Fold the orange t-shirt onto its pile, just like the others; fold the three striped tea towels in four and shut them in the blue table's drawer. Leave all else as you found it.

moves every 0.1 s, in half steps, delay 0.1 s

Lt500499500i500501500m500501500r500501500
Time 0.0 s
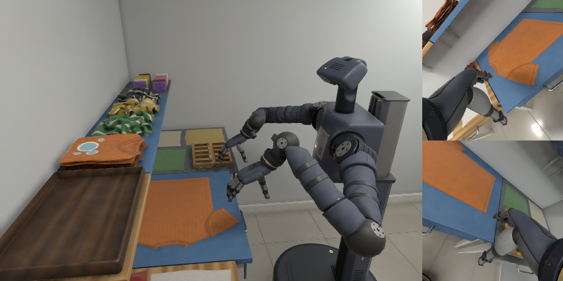C524 R522670561500600500400500509096t515488623i521606624m504606625r487607622l472604602e568640635 L528644451500600500600500491096t515512623i521394624m504394625r488393622l472396602e594638393

L500482500500500502500t500491501i500509501m500509500r500509500l500507504
L498456498499502506500t500488501i500513501m500512500r500512500l500509505
L491428495498502510500t500485501i500514501m500512500r500512500l500509504
L485408494498502512500t500487500i500512500m500512500r500512500l501510504e461468508
L479402495498504514500t500488500i500511500m500512500r500512500l501508502e463454508
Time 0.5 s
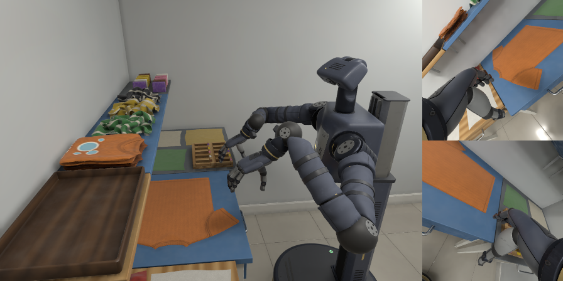C524 R522670561500600500400500509096t515488623i521606624m504606625r487607622l472604602e568640635 L526632450494600499599506490074t515497625i521410626m504407625r488407622l472406607e589636394

L475402494499504516500t500488500i500511500m500512500r500512500l500509501e465454509
L470406492499504516500t500495500i500505500m500506500r500506500e465458511
L468410491499504516500t500497500i500504500m500505500r500505500l500505500e468458513
L464412489499502516500t500502500i500501500m500501500r500504500l500505500e462462518
Re500498500 L460416490499502516500t500494499i500505499m500502499r500503500e461466522
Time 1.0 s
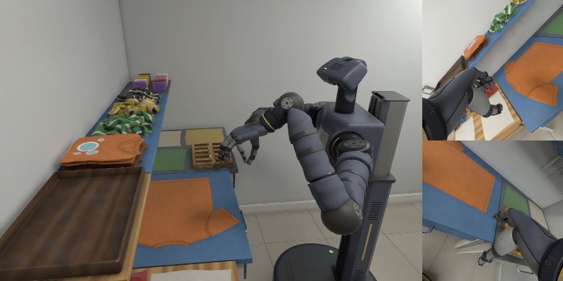C524 R522670561500600500400500509096t515488623i521606624m504606625r487607622l472604602e568640635 L519609448481598498597519486050t515486624i521421626m504420625r488420622l472417609e579624398

L456422489497502517500t500497500i500501500m500502500e473462518
L449424488497502517500t500493500i500504500m500503500e473460520
L441426485499502516500t501487498i500507499m500505499
L433428484499502516500t500502500i500499500m500501500
L431436484496502515500m500499500
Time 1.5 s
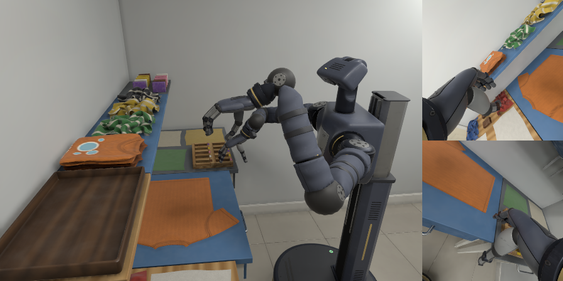C524 R522670561500600500400500509096t515488623i521606624m504606625r487607622l472604602e568640635 L503584444466594497593534484033t516475623i521429625m504425624r488423622l472421609e569614404

L433444486496502515500t499508501m500498501
L442456489498502514500
L454468491500500510500
L472480492499500506500
L490492498
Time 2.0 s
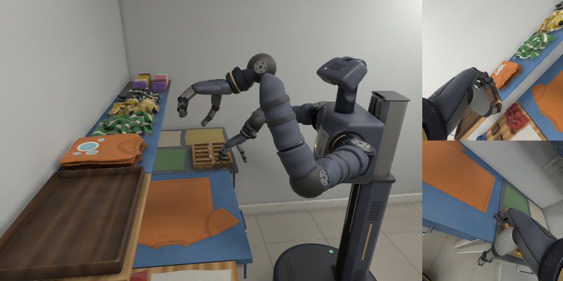C524 R522670561500600500400500509096t515488623i521606624m504606625r487607622l472604602e568640635 L487572441456590496589542482045t515483624i521424625m504423625r488423622l472421609e561607413

L498498500
L500500500500500502500
hold
Rt500501500i500499500m500499500r500499500 Lt500498500i500501500m500501500r500501500l500502500
R496500499500494500500t500509501i500491501m500491500r500491500l500493504 L505512503500502498500t500496500i500502500r500503500
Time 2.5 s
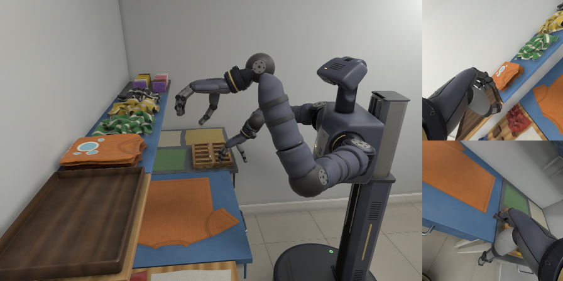C524 R522670561500600500400500509096t515488623i521606624m504606625r487607622l472604602e568640635 L486571441455589496588544481045t515483624i521424625m504423625r488423622l472421609e561606413

R491500497500486500500t500512501i500487501m500488500r500488500l500491505 L512530510499506496500t500491499i500504499m500502499l500502500
R485500496500478500500t500515501i500486501m500488500r500488500l501491504 L517548516497512492500t500497500i500502500m500501500
R479500493500470500500t500513500i500488500m500488500r500488500l501490504 L521562519496514490500t500502500m500501500
R474500492500466500500t500512500i500489500m500488500r500488500l500492502 L524570523496516488500i500499500
R476500492498464500500t500513500i500490500m500488500r500488500l500487501 L524574525496518488500
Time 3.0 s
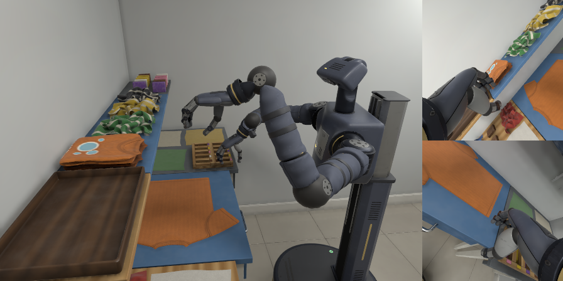C524 R518670560500600500401500489066t515507624i521586626m504589625r488589622l473591608e570639637 L490583445460592498588538472038t515479624i521426625m504425625r488425622l472423609e563613410

R477500493498466500500t500511500i500490500m500488500r500488500l500488500 L524574527496518488500e527532476
R477502493500466502500t500504500i500498500m500499500r500495500l500494500 L522574527496516486500
R474502492500466502500t501514498i500492499m500497499r500496500l500497500 L522576527496516486500
R474502492500466500500t500499500i500498500m500499500l500498500 L520578527496516488500
R476502492498466500500t501510498i500492499m500494499 L521578529496518488500
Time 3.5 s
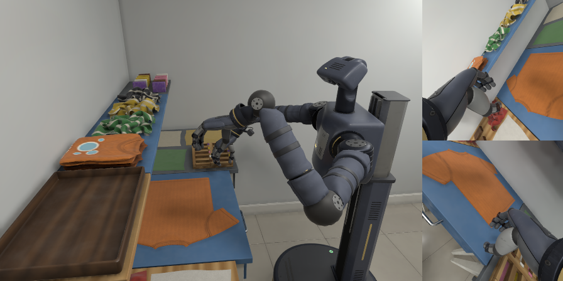C524 R511671557500600500410500457038t515523624i521574625m504578625r488576622l473578609e571639638 L497604452470595499586527457040t515481624i521426625m504425625r488425622l472423609e569622404

R476502492498466500500t499496500i500501500m500497500 L521578529496518488500
R476502492500466500500 L521576529496516488500
R476502492500466500500t499495501 L519578531496516488500
R476504492500466500500 L519580531496516488500
R474504492500466502500 L519580531498516488500
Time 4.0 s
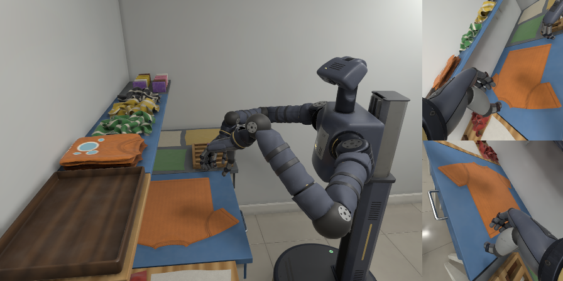C524 R505671555501600500429500430039t515520624i521574625m504575625r488575622l472577609e568639635 L503626461480598499580516442040t515481624i521426625m504425625r488425622l472423609e575630401

R474504492498466502500 L519582533498516488500
R474506492500466500500e482496478 L520582537498516490500
R472510488500466500500 L521582541498514490500
R468510489500466500500 L521584545500514490500
R470516488500468500500 L520584548501514492500
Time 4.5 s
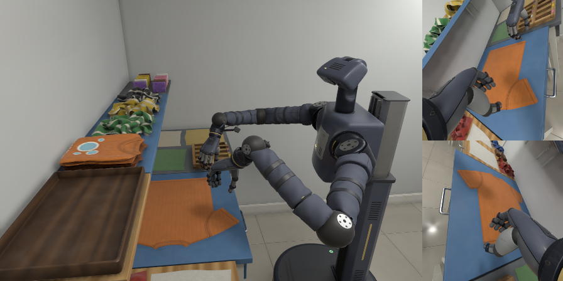C524 R497673552500600500456500410039t515520624i521574625m504575625r488575622l472577609e563639629 L509650471490600499572506431040t515481624i521426625m504425625r488425622l472423609e578637400

R470518488500468500500 L519586546499514492500e497524509
R474522490500468500500 L518588540501514492500
R481524493500468502500 L513588532501514492500
R489532496500474502500 L507584521501512492500
R494538499500482500500 L503578508499508496500
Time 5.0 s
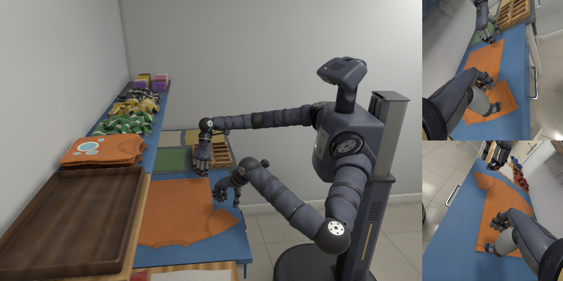C524 R490679550500600500485500401039t515520624i521574625m504575625r488575622l472577609e556641617 L514674482498600500562501422040t515481624i521426625m504425625r488425622l472423609e578645403

R498538500500490500500 L502566502500504498500
R500536500 L500552500
R500528500 L500532500
R500512500 L502514500
L500502500
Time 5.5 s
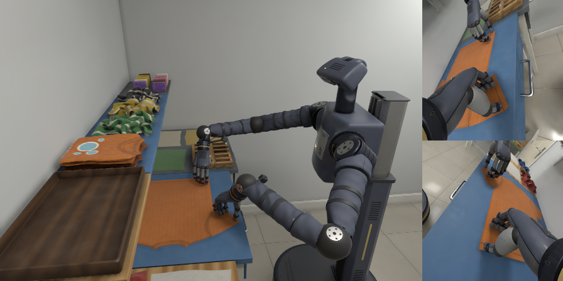C524 R489688550500600500491500400039t515520624i521574625m504574625r488575622l472577609e556645613 L515688482500600500560500420040t515481624i521426625m504425625r488425622l472423609e580650404

hold
hold
R500502500 L500502500
R500508500 L500508500
R502510500 L500510500
L500508500
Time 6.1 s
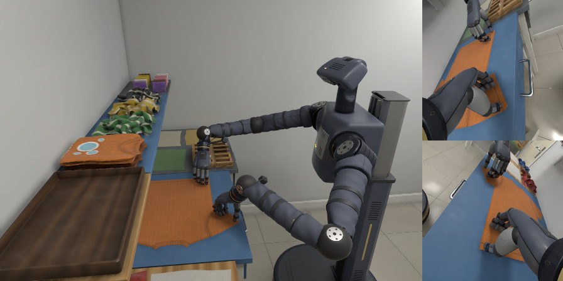C524 R489689550500600500491500400039t515520624i521574625m504574625r488575622l472577609e556645613 L514689482500600500560500420040t515481624i521426625m504425625r488425622l472423609e580651404

R500502502
R500504502 L502504500
R500504500
R500504500 Li500500501
Rt501499500 L500504500
R500506500t501500500r500499500l500499500 Lr500501500l500502500
Rt501505500i500498500r500494500l500495500 Lt500495500i500503500m500501500r500506500l500506500
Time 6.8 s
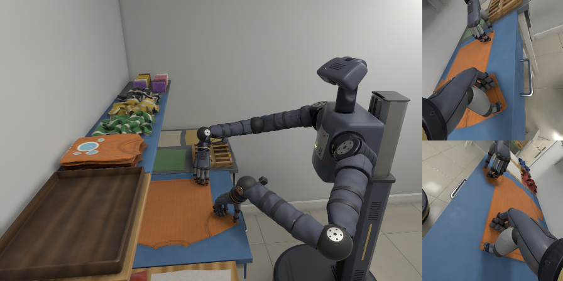C524 R490690550500600500491500400040t515520624i521574625m504574625r488575622l472577609e556646613 L515690482500600500560500420040t515481624i521426626m504425625r488425622l472423609e580651403

Rt501514498i500493499m500497500 Lt501485497i500508498m500504499
Rt502523494i500488498m500494499 Lt502476494i500513497m500506498l500504500
Rt502522493i500488497m500493498r500497500l500497500 Lm500506499r500503500l500503500
Rt502519493i499488497m500493498r500496500l500496500 Lt501484495i500510498m500507499r500503500l500504500
Rt501508498i500493499m500495500r500496500l500495500 L500502500t500493498i500506499r500504500l500504500
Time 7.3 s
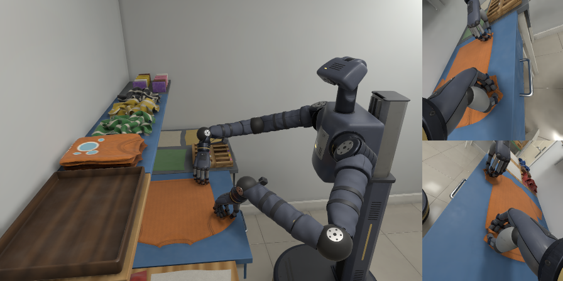C524 R490690549500600500491500400007t517543618i521563623m504567623r488568622l472571609e556646613 L515690482500600500560500420008t517458619i521438623m504432623r488432622l472430609e580651404

R500504502t500500502i500497500r500496500l500496500 Lt500500501i500503500m500504500r500505500l500505500
Rt499495503i500498500m500499501r500496500l500496500 L500504500t499505503i500501501m500502501
Rt499493503i500499500r500496500l500496500 Lt499507503i500500501r500504500l500504500
Rt499493503i500501501m500500501r500497500 Lt499507503i500499501r500503500
R498506500t500494502 Lt500506502m500500501r500501500
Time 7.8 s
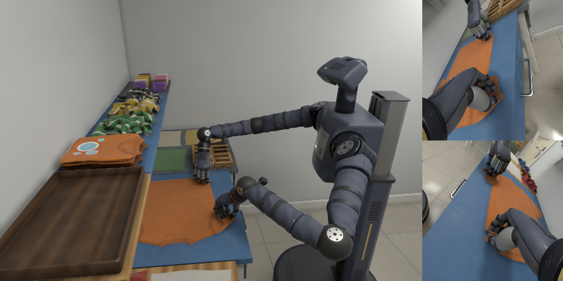C524 R490690549500600499491499400006t516542621i521561623m504564623r488563622l472565609e556646613 L515690483500600500560500420007t516460621i521440624m504436624r488438622l472436609e580651404

Rt499492503i500505502m500502502r500501500l500501500 L500504498t499507502i500496501m500498501r500498500l501498500
Rt500494502i500504501r500499500l501500500 Lt500503501i500497501r500501500l500501500
Rt500504499i500500501m500500501l500499500 L500504500t500496499i500501500m500501500l500501500
R500508502t501513496i500495499m500497499 Lt501488497i500505499m500503500
Rt501513496i500494498 Lt501487496m500503499
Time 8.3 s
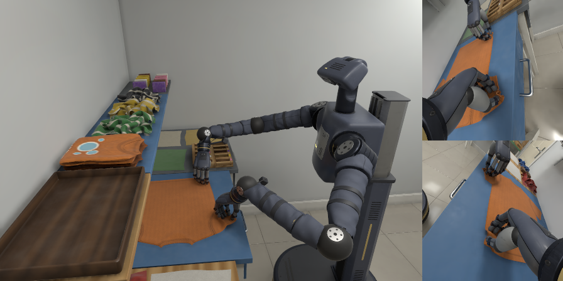C524 R490690549500600499491499400011t515537623i521562625m504564625r488560622l472563609e556646613 L515690482500600500560500420011t515464623i521440624m504435624r488440622l472438609e580651404

Rt502518493i500490497m500495499r500499500l500499500 Lt502482493i500509497m500505499r500501500l500501500
Rt502516493i500490497m500495499 Lt502482492i499511496m500506498
Rt503518491i499488496m500494498r500499500l500498500 Lt503481491i499512495m500507498r500501500l500502500
Rt503520490i499487495m500494498r500498500 Lt503481491i499513495r500502500
Ri499486495l500498500 Lt503481490i500514495m500506498l500502500
Rm501494498 Lt503480490i500515495m500507498r500502500
Rt503520490m501493498r500499500 L498506498
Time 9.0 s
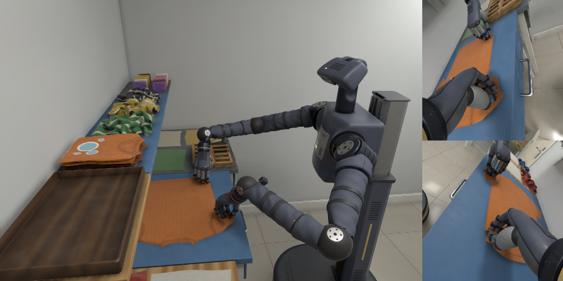C524 R490690549500600499491499400000t516545621i521560624m504561624r488558622l472560609e556646613 L515690483500600500560500420000t515455620i521441624m504439624r488443622l472441609e580651404

Ri499485495 Lr500501500l500501500
Rr500499500l500499500 L500506500t504482491i498516494m501506498r500501500l500502500
Rt503521489i500484494r500499500 Lr500501500
Rm500493497 Lt505482491i499517494m501507498r500501500
Rr500499500 Lr500501500
Lt505481490i499517493m500507497r500502500l500501500
Li498517493
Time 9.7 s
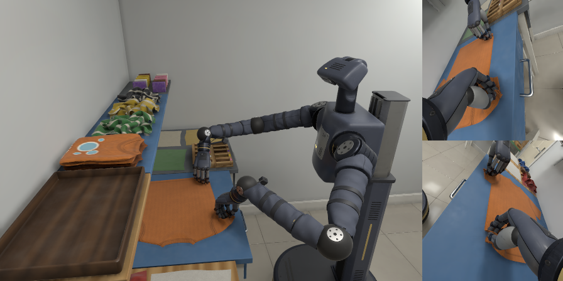C524 R490690549500600499491499400000t516545621i522560625m504560624r488557622l472559609e556646613 L514690483500600500560500420000t514452620i522442625m505441625r488445622l472443609e580651404

Rl500499500 Lt505480490
R504502497502500502500 L500502502498500500500m500507497
R509492493503500504500 L503492506499500504500
R517486491501500506500 L509486509499500506500i499518493l501501500
R525482492499500508500 L516482510499500508500m501507497r500501500
R532486495500500510500 L522486509500500510500m501507497
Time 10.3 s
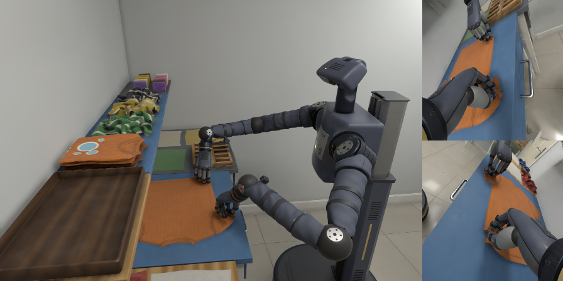C524 R491689548497600500491500400000t516545621i522560625m504560624r488556622l472558609e558646615 L515689484497600499560501420000t513452620i521441626m504442624r488446622l472444609e581651403

R534492499500500510500 L525492506500500510500i498519492
R536496500499500508500 L529496506499500508500
R539498502499500506500 L535498505499500508500
R541498504499500508500 L541498506499500508500
R543498503497498509500t503522489 L545498505499500508500
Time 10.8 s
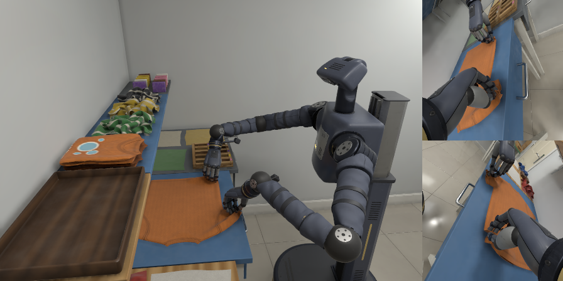C524 R500686547489599500491499400000t516545621i522560625m504560624r488556622l472558609e563648624 L521686485489599499560506420000t513452620i521441626m504443624r488447622l473445609e585649400

R543500503499498506500 L545498505499500508500
R539500504499500506500 L545500505499500506500
R535500503499500506500i498483494m500492497r500499500e520496527 L541500504499500506500
R529500502499500504500 L533500503
R518498501500500502500 L521500503500500502500
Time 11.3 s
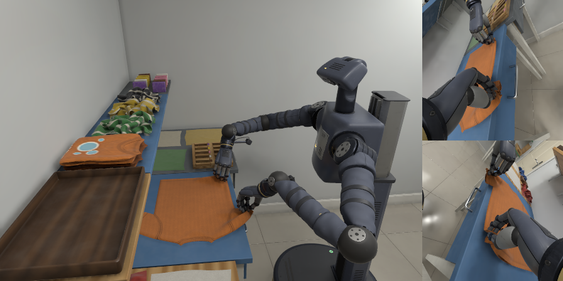C524 R512686548481598499492497400000t516545621i521561625m504560624r488556622l472558609e570649633 L535686486481598498559510420000t513452620i520441626m504443624r488447622l473445609e592645396

R506500501t503523488
Rl500499500
hold
Ri500482493r500499500
hold
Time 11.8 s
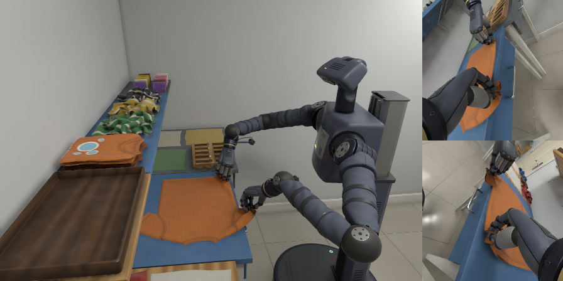C524 R514686549480598499492497400000t516545622i520560625m504559624r488555622l472557609e571649634 L537686487480598498559511420000t513452620i520441626m504443624r488447622l473445609e594645395

hold
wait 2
L500498500
R498496500499500496500 L494486499499500494500
R494494499500500490500 L485474496500500488500
R488490498501500484500 L477464495501500482500
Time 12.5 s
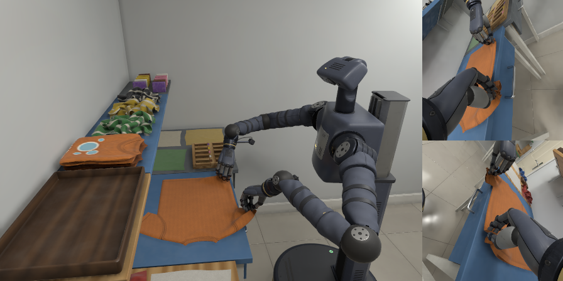C524 R514686549481598499492497400000t516545622i522560625m504559624r488555622l472557609e571649634 L537685487482598498559509420000t513451620i520441626m504443624r488447622l473445609e593644395

R486490498503500479500 L471458496503500477500
R486490498503500479500 L465456497502500475500
R484490499503500479500 L463462496502500475500
R482490499503500481500 L461468494503500477500
R480490499501502484500 L457472495503500479500
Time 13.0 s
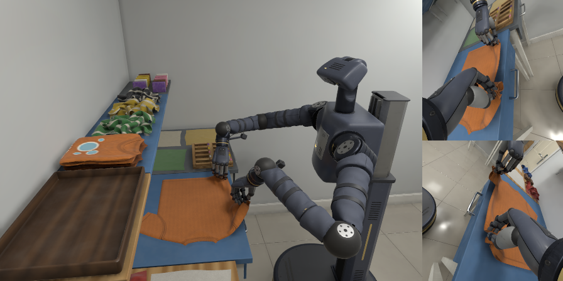C524 R511683548500600501492501400000t516545622i522560625m504559624r488554622l472557609e565646627 L529674486502600500560498420000t513451620i520441626m504443624r488447622l473445609e582645400

R477492497501502484500 L453472495503500479500
R477492497502500486500 L448476494501500480500
R477492497502500486500 L446480494501500482500
R475494498501500484500 L444484494501500482500
R475496498502500486500 L444490492501498482500t506480490
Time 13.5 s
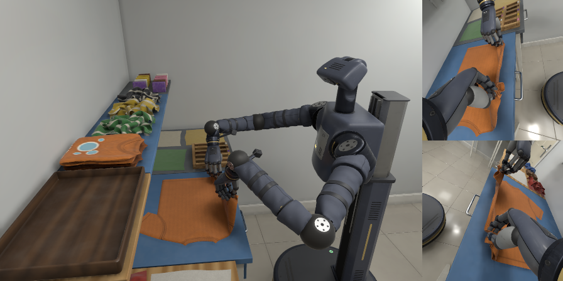C524 R505681548515599502491503400000t516545622i522560625m504559624r488554622l472557609e558643619 L516667484522597502558488420000t513451620i520441626m504443624r488447622l473445609e569646409

R477498497502500486500 L444496494501498482500
R479500497502500488500 L447504496501500484500m500507497l500501500
R480504499502500490500 L446512494502500486500r500501500
R482506499502500490500 L448520494502500486500
R481506497500500490500 L449524496500500486500
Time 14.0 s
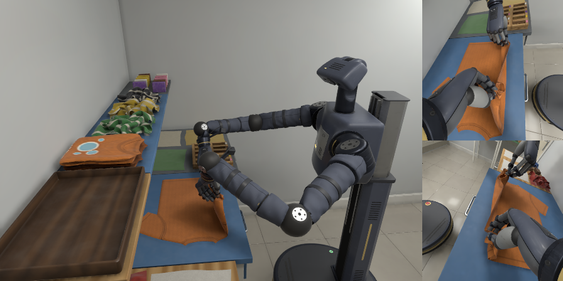C524 R499681547528596503492506400000t516545622i522560625m504559624r488554622l472557609e553640608 L501667483539592503556479420000t513451620i520441626m504443625r488447622l473446609e557645421

R482508499501500492500 L451528496500500488500
R484508500503500491500 L455530495500500488500
R484508499503500491500 L459532496500500488500i500520492
R486510498501500492500 L463534496500500490500
R488512498501500494500 L469538497501500492500t505480489i498520492m501508497
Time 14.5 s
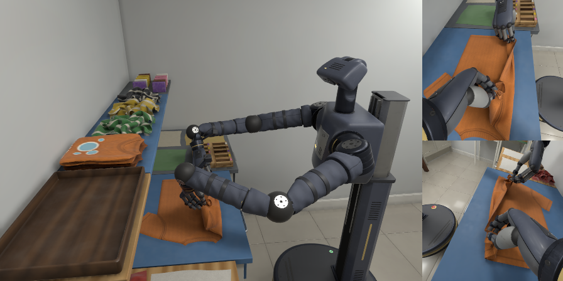C524 R495683547537593504492508401000t516545622i522560625m504559624r488554622l472557609e549637595 L489674482551586504552473419000t513451620i522441626m504443625r488448622l473446609e548643435

R490512500501500496500 L473536498501500494500l500501500
R494508499501500496500 L480530499499500494500
R496506499 L486522498r500501500
Re499484458 L494514499500500500500
hold
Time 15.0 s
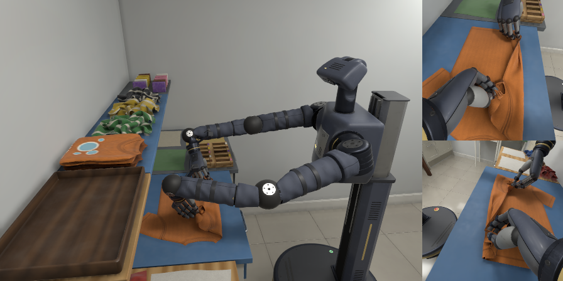C524 R492685547542591504492508401000t516545622i522560625m504559624r488554622l472557609e547633581 L483683481557582504550469419000t513450620i521442626m504444625r488448622l473447609e542640446

hold
hold
R500500502
R502500500500500498500
R502500500
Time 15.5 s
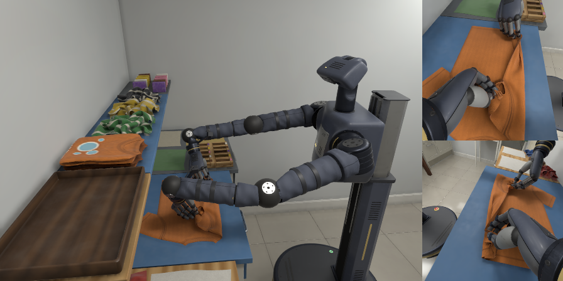C524 R492685547542591505493508401000t516545622i522560625m504559624r488554622l472557609e547632579 L482684481557582505550470419000t513450620i521442626m504444625r488449622l473447609e542640447

hold
hold
hold
Rt502520490i498485494m501494497r500502500l500501500 Lt505484492i499517493m500505497r500498500l499498501
Rt500503498i499496498m500501500r500508500l500508501 Lt504501499i499505497m500496499r499492500l499492501
Rt499484502i499507500m500510501r500514500l500513501 Lt502521503i499491499m500487500r499481501l498485501
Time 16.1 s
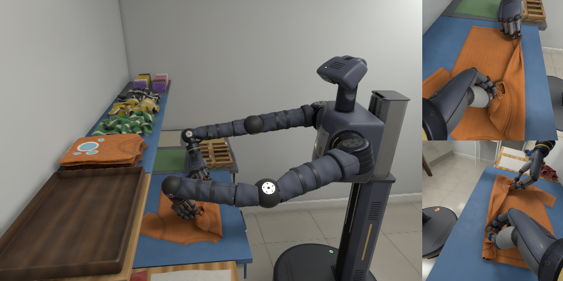C524 R492686547542590504493508401000t516545622i522560625m504559624r488555622l472557609e547631577 L482684481557582505550470419000t513450620i522442626m504444625r488449622l473446609e542640447

Rt499477503i500512500m500512501r500510499l501515500 Lt502528504i499487500m500487501r500485500l501484500
Rt499477503i500512501m500510501r500509500l500510499 Lt502527504i500486500m500488501r501492499l501488499
Rt499489501i500506500r500506500l500505499 Lt500513502i500493501m500495501r500494499l501493499
Rt500497500m500501500 Lt500503500i500498500
Lt500499500
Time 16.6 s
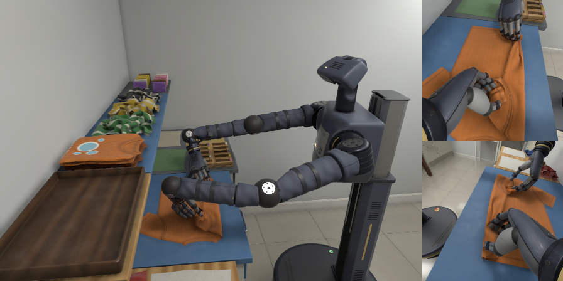C524 R492686547542590504493508401035t515522625i521572625m504572626r488570622l472574609e547631577 L482684481557582505550470419036t515479624i521428625m504429625r488431621l472427609e542640447

Lr500499500
hold
R494498501499500504500e502508516 L496498499499500504500
R486498500498500512500e500520540 L490498498498500510500
R480498499499500520500 L484496499499500518500
R477498497498500527500 L480494499498500527500
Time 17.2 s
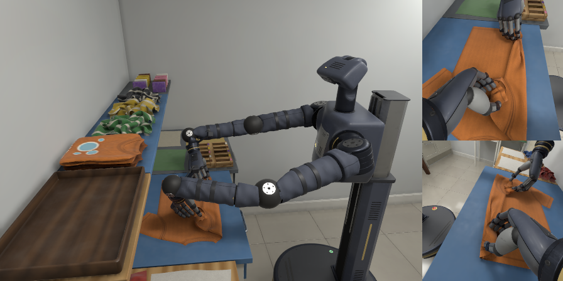C524 R491685547538592504492507401035t515522624i521572625m504572626r488572622l472574609e547633581 L481684481554584504551471419035t515478624i521428625m504428626r487427621l472426609e543640446

R475494498496504529500 L479494497497496531500
R477492497498510527500 L481492497494490529500
R480488499499516522500 L483488497494484525500
R482486501499520520500 L483484497494482525500
R482482501499522520500 L487480496494480525500
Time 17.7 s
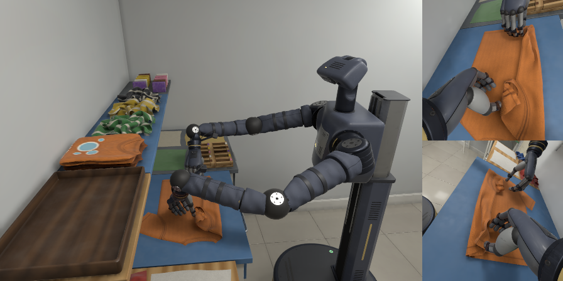C524 R483684546515599502484504401035t515522624i521572625m504572626r488572622l472574609e550640596 L474682480530595503563482424035t515478624i521428625m504428626r487427621l472426609e547644436

R484478499499522518500 L489476496496480525500
R488476500499522518500 L491474493495482523500
R490478502499520516500 L493474495495484521500
R492480501498516514500 L495478497495486517500
R494484501500512512500 L497482496496488513500
